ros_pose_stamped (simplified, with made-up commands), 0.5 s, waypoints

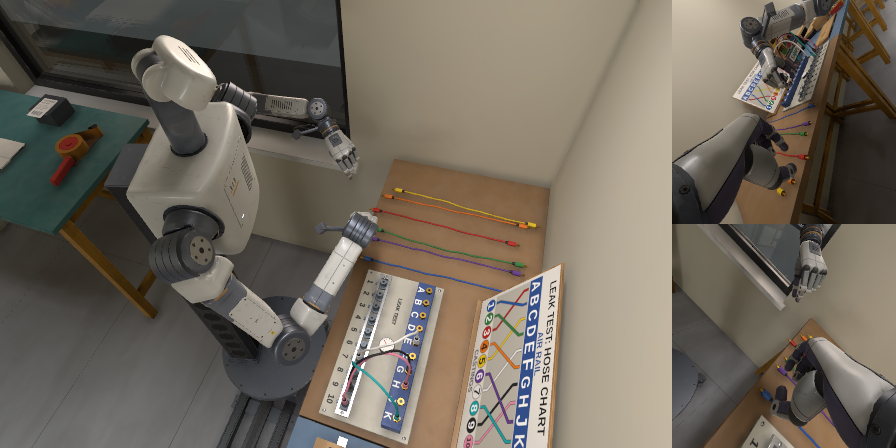R 385 68 114, -3 0 -100, 0 100 0, 13, tips 17 27 106, 17 67 108, 7 43 74, -10 40 66, -21 39 59. L 338 325 118, 35 -19 -92, -39 86 -32, 11, tips 15 -29 124, 16 -65 125, 7 -44 75, -10 -40 66, -22 -39 60. Base. Camera 476 -654 1203, -12 58 -81, 99 9 -8
right_pose: {position: {x: 0.3849, y: 0.0685, z: 0.1139}, orientation: {x: 0.001, y: -1.000, z: 0.002, w: 0.017}}
right_gripper: {position: 0.0131}
right_thumb: {thumb_x: 0.0170, thumb_y: 0.0271, thumb_z: 0.1060}
right_index: {index_x: 0.0172, index_y: 0.0671, index_z: 0.1076}
right_middle: {middle_x: 0.0066, middle_y: 0.0433, middle_z: 0.0739}
right_ring: {ring_x: -0.0099, ring_y: 0.0403, ring_z: 0.0661}
right_little: {little_x: -0.0212, little_y: 0.0394, little_z: 0.0592}
left_pose: {position: {x: 0.3376, y: 0.3252, z: 0.1176}, orientation: {x: -0.224, y: 0.954, z: -0.134, w: 0.150}}
left_gripper: {position: 0.0106}
left_thumb: {thumb_x: 0.0149, thumb_y: -0.0290, thumb_z: 0.1244}
left_index: {index_x: 0.0155, index_y: -0.0655, index_z: 0.1250}
left_middle: {middle_x: 0.0066, middle_y: -0.0436, middle_z: 0.0745}
left_ring: {ring_x: -0.0099, ring_y: -0.0402, ring_z: 0.0659}
left_little: {little_x: -0.0216, little_y: -0.0392, little_z: 0.0597}
base: {forward: 0.0000, left: 0.0000, turn_left: 0.000}

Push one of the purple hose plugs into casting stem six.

right_pose: {position: {x: 0.4587, y: 0.1447, z: 0.0520}, orientation: {x: -0.108, y: -0.982, z: -0.016, w: 0.156}}
right_gripper: {position: 0.0135}
right_thumb: {thumb_x: 0.0170, thumb_y: 0.0270, thumb_z: 0.1060}
right_index: {index_x: 0.0171, index_y: 0.0672, index_z: 0.1076}
right_middle: {middle_x: 0.0061, middle_y: 0.0435, middle_z: 0.0737}
right_ring: {ring_x: -0.0099, ring_y: 0.0403, ring_z: 0.0660}
right_little: {little_x: -0.0211, little_y: 0.0390, little_z: 0.0584}
left_pose: {position: {x: 0.3375, y: 0.3254, z: 0.1176}, orientation: {x: -0.223, y: 0.954, z: -0.134, w: 0.150}}
left_gripper: {position: 0.0104}
left_thumb: {thumb_x: 0.0148, thumb_y: -0.0291, thumb_z: 0.1244}
left_index: {index_x: 0.0155, index_y: -0.0652, index_z: 0.1250}
left_middle: {middle_x: 0.0065, middle_y: -0.0429, middle_z: 0.0741}
left_ring: {ring_x: -0.0099, ring_y: -0.0403, ring_z: 0.0655}
left_little: {little_x: -0.0214, little_y: -0.0394, little_z: 0.0601}
